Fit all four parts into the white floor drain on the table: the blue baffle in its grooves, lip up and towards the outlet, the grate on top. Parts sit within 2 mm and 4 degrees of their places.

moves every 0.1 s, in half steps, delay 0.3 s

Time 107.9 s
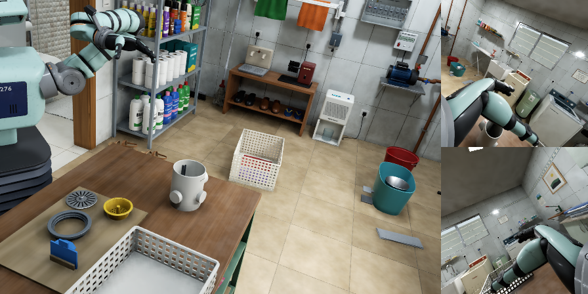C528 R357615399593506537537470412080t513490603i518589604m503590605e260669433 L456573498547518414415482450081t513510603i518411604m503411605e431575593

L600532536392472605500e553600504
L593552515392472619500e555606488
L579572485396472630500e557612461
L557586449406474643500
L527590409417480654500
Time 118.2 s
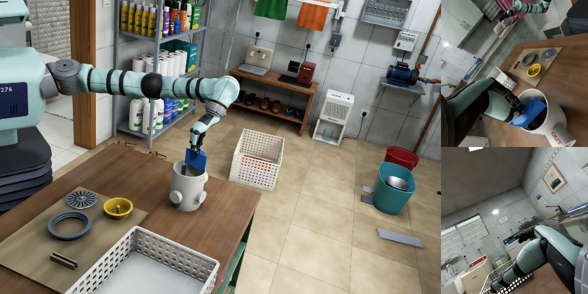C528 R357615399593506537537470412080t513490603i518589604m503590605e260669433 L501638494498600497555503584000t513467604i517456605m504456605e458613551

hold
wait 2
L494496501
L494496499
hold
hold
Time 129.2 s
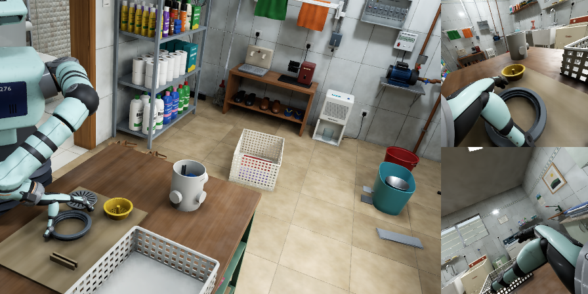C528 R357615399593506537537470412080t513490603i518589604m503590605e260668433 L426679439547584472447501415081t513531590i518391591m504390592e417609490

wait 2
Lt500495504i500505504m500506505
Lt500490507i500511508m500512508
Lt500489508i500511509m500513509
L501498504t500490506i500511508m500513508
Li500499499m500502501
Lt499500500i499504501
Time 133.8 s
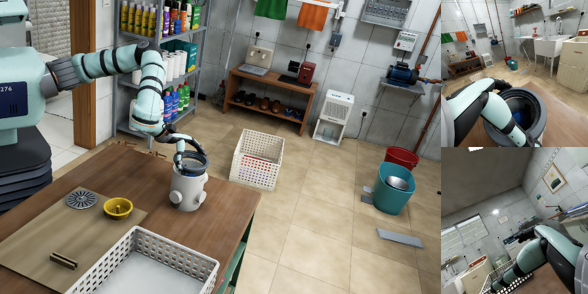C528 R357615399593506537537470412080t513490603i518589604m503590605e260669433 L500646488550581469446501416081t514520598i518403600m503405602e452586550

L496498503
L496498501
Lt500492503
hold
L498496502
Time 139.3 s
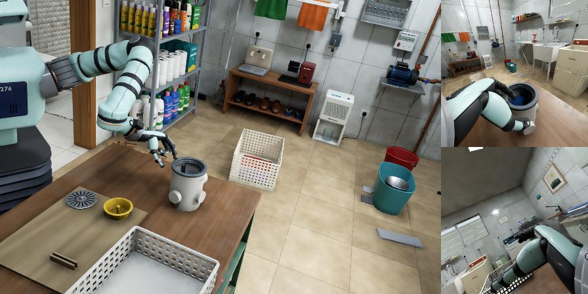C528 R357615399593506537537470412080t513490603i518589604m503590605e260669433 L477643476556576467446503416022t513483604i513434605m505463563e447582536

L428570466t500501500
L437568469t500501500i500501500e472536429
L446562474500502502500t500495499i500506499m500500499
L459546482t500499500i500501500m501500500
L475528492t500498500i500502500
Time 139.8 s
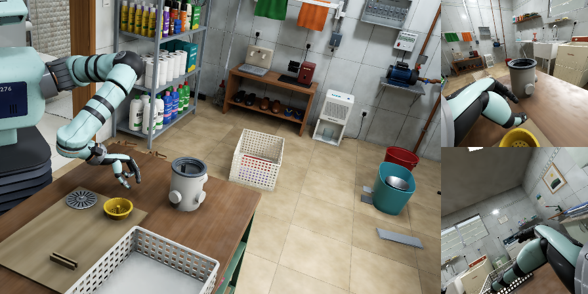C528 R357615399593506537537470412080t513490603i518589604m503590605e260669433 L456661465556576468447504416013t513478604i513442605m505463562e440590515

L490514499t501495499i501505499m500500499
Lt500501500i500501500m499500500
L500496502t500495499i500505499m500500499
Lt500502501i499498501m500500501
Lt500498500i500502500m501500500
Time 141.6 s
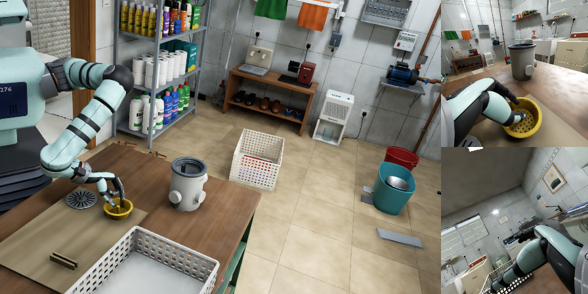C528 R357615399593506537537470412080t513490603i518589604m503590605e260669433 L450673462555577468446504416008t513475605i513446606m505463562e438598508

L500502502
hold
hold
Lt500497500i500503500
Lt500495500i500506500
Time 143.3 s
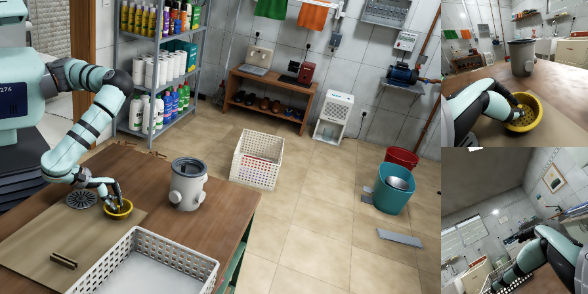C528 R356615399593506537537470412080t513490603i518589604m503590605e260669433 L450675462555577468446504416000t513470605i513452607m505463559e438600508

L516438512500498500500
L529418520500494500500
L538406523500492500500
L542404526500492500500
L553410533500492500500
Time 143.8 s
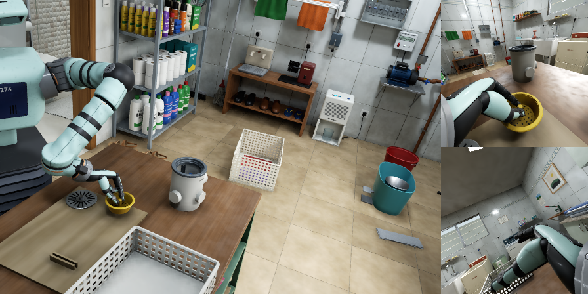C528 R356615399593506537537470412080t513490603i518589604m503590605e260669433 L453665463556577469447504415000t512470605i513452606m505463556e438591513

L562420537500490500500
L573438544500490500500e516478554
L584456550500490498500e522494553
L591478555502490498500
L593492555500490498500
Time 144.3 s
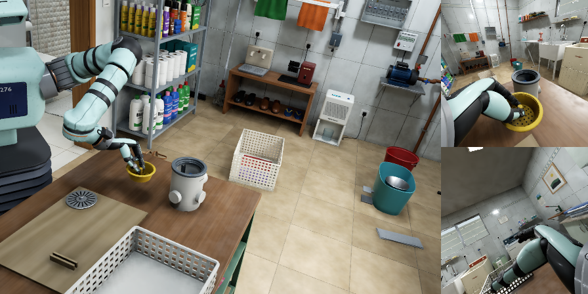C528 R356615399593506537537470412080t513490603i518589604m503590605e260669433 L467642471558577473454503411000t512470605i513452606m505463556e441578529

L586500552500490498500
L575504546500492500500
L551512531500494500500
L527516516
L509510509
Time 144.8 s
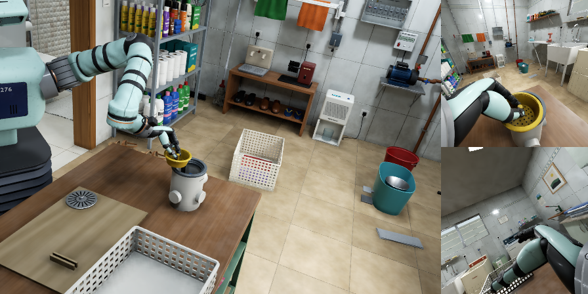C528 R357615399593506537537470412080t513490603i518589604m503590605e260669433 L492639486560577479463504407000t512470605i513452606m505463556e447580541

L501500504500500498500
hold
hold
hold
hold
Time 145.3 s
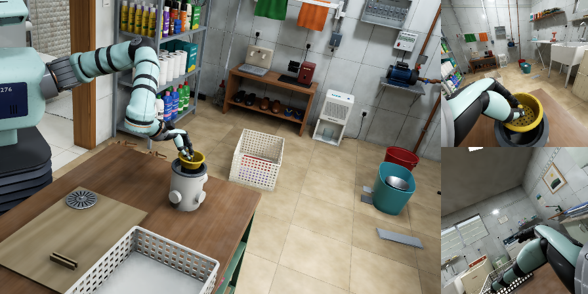C528 R357615399593506537537470412080t513490603i518589604m503590605e260669433 L498641489561577481465504406000t512470605i513452606m505463556e448582542

L498498500
hold
hold
L498498502
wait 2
L496510503502500498500
L496526503501500496500
L498534502
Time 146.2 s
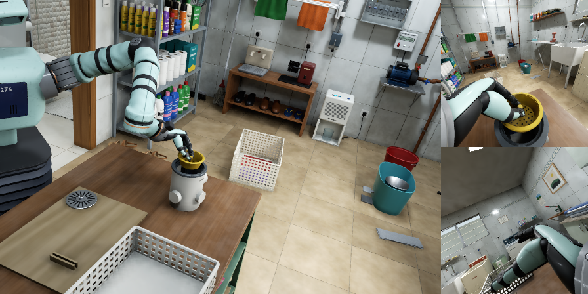C528 R357615399593506537537470412080t513490603i518589604m503590605e260669433 L497642489561577481465504406000t512470605i513452606m505463556e448582542

L498532502
L498524502
L498516502
L499510504
L498506502
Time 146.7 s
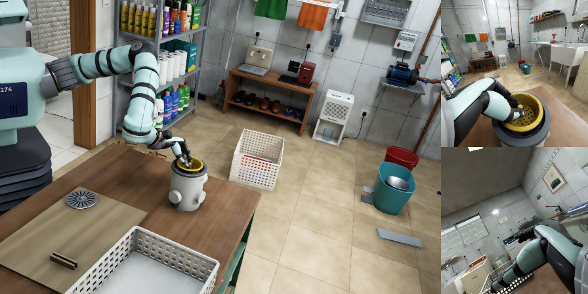C528 R357615399593506537537470412080t513490603i518589604m503590605e260669433 L497649489562576481465506407000t512470605i513452606m505463556e449586539

hold
hold
hold
Lt501496499i501505499
Lt501500500i500501500
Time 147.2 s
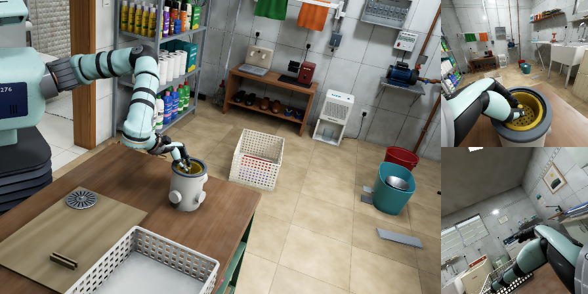C528 R357615399593506537537470412080t513490603i518589604m503590605e260669433 L497652489562576481465505407000t513470605i513452607m505463556e450587539

Lt500501500i500499500
Lt500502500i500499500
Lt500502500i500497500
Lt500502500i500496500
Lt500506499i499487499m500500502
Li498486498m500500504
Lt500502499i499494497m500500505
Lt500499500i500501499m500500502
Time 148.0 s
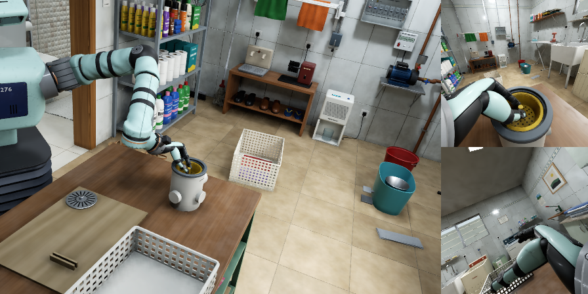C528 R357615399593506537537470412080t513490603i518589604m503590605e260669433 L497652489562576481465505407005t513474605i513449607m505463556e450587539

L498488502m500500502
L498472502m500500502
L488456502500502498500i500502500
L469444496
L444454490498504498500
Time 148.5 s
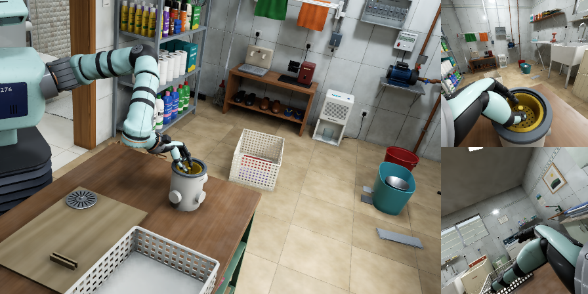C528 R357615399593506537537470412080t513490603i518589604m503590605e260669433 L497650489562576481465505407009t513476604i513445605m505464561e449586539

L417480484498506498500
L402500482497506496500
L400512480497506496500
L400520480496508499500
L402530482496508499500e489512451
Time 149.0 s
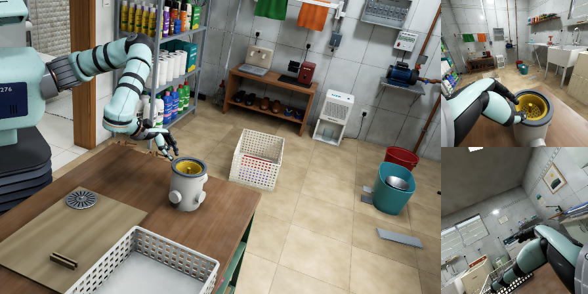C528 R357615399593506537537470412080t513490603i518589604m503590605e260669433 L479642485563574476460504408009t513476604i513446605m505464562e445578538

L405538484495506497500e487522441
L407544483496506499500e485528436
L409550483498508498500e473526427
L409550483498508498500e464528422
L409550483496506499500e463534425
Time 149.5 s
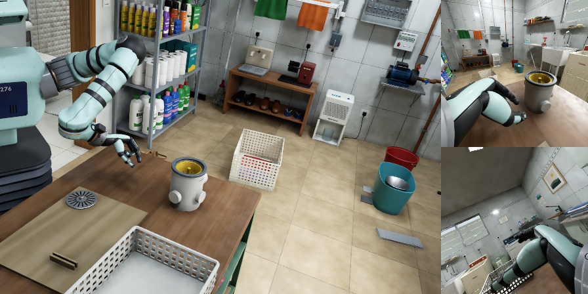C528 R357615399593506537537470412080t513490603i518589604m503590605e260669433 L453650479564571469454502411009t513476604i513446605m505464562e441581524

L411548483496506499500e455534426
L417550486496508499500e449536431
L428550488496508499500
L446544492
L465532495
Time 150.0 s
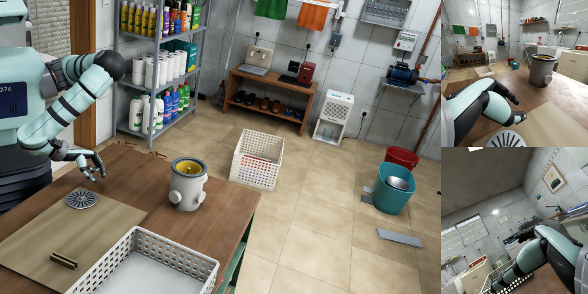C528 R356615399593506537537470412080t513490603i518589604m503590605e260669433 L429665474564567462448501414009t513476604i513446605m505464562e428589503

L482518499498502500500
L494506503
hold
hold
hold
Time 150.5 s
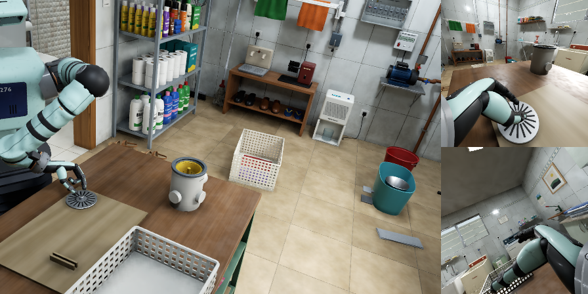C528 R357615399593506537537470412080t513490603i518589604m503590605e260669433 L420673472563566460446500416009t513476604i513446605m505464562e423596496

hold
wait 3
L505506505500500502500t500502500i500498500
L507516507
L505520505
L500520502
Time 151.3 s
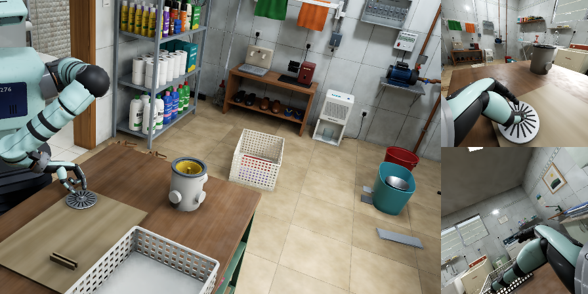C528 R356615399593506537537470412080t513490603i518589604m503590605e260669433 L420673472563567460446500416009t513476604i513445605m505464562e423596496

L500516502
L501508504
L501502504
hold
L500498502
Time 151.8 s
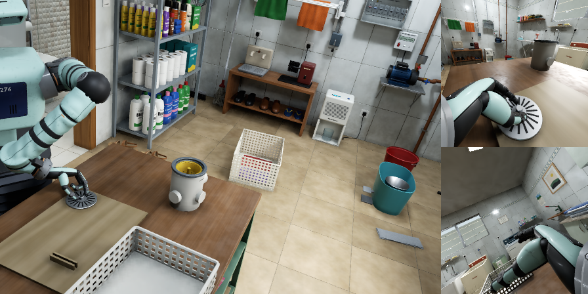C528 R356615399593506537537470412080t513490603i518589604m503590605e260669433 L421679472562567460446500416011t513478604i513444605m505463562e424601495

hold
Lt499497500i500503500
Lt499495500i500505500
hold
Lt499495500i500505500
Lt500495500i501505500
Lt499500500i501505500
Lt500496499i501504499
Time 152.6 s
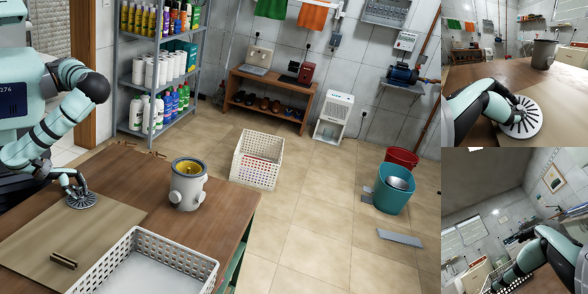C528 R356615399593506537537470412080t513490603i518589604m503590605e260669433 L421679472562567460446500416006t513474605i513448605m505463562e424601495

Lm500500498
Lt500492498i501506498m500500497
hold
Lm500500497
hold
hold
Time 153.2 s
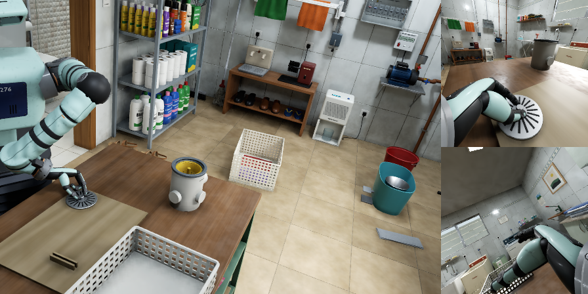C528 R356615399593506537537470412080t513490603i518589604m503590605e260669433 L421679472562567460446500416003t514473605i514450606m505463560e424601495

L501482504
L507464505
L527448508500496500500
L550440511500492500500
L567436516500490500500
L575434517500490500500
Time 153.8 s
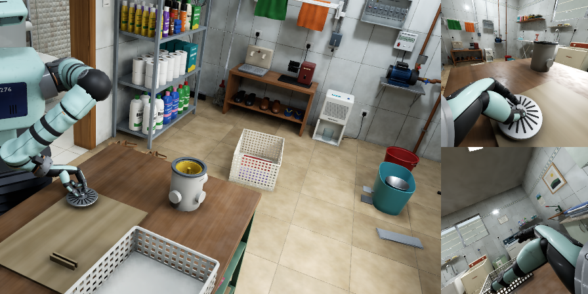C528 R357615399593506537537470412080t513490603i518589604m503590605e260669433 L422674473562567460446500416003t513472605i514450606m506463558e426595499

L578432519500488498500
L578432519500488498500t502493498i501507498m500500499e530458564
L577434517500490498500m500500498
L582438518500488498500
L586446520500486500500
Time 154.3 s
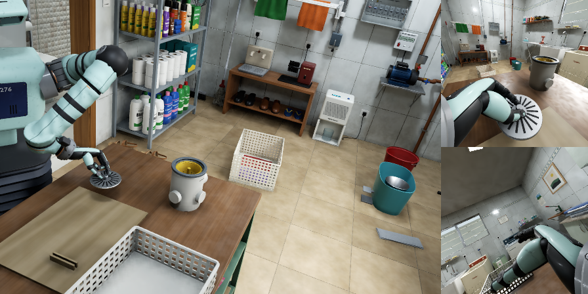C528 R357615399593506537537470412080t513490603i518589604m503590605e260669433 L442656477566567466455500411003t513472605i514450606m506463558e435580516

L590456521500486500500
L594468521500486498500
L598478522500484498500
L598488522500484498500
L598498520500484498500
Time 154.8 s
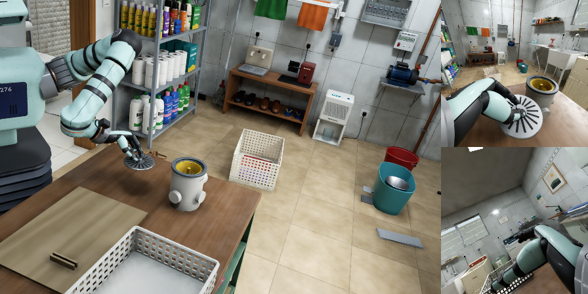C528 R357615399593506537537470412080t513490603i518589604m503590605e260669433 L465642482569568475466500406003t513472605i514450606m506463556e440574530

L592502519499484496500
L578504519499486496500
L550510513500490498500
L525516506500494498500
L508510503
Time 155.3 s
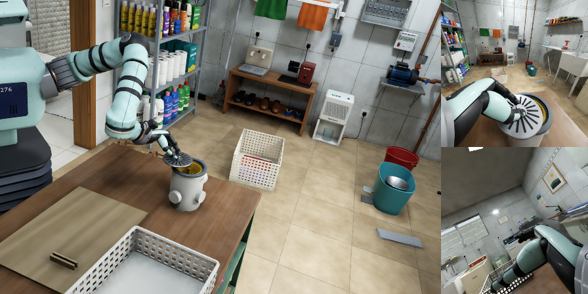C528 R357615399593506537537470412080t513490603i518589604m503590605e260669433 L492641487572568486481500402003t513472605i514450606m506463556e444580533

L500502502
hold
hold
hold
hold
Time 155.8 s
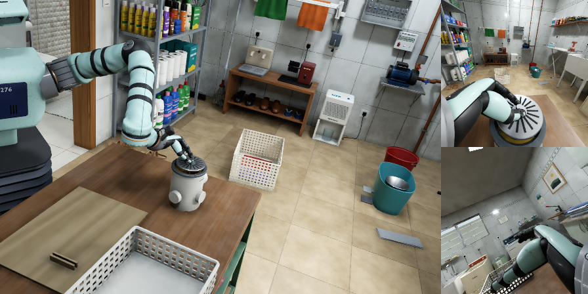C528 R357615399593506537537470412080t513490603i518589604m503590605e260669433 L498644488573567489485500401003t513472605i514450606m506463556e445582532

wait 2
L496502501
L494506501500500498500
L494506503
L496504503
L498504502
L500504502
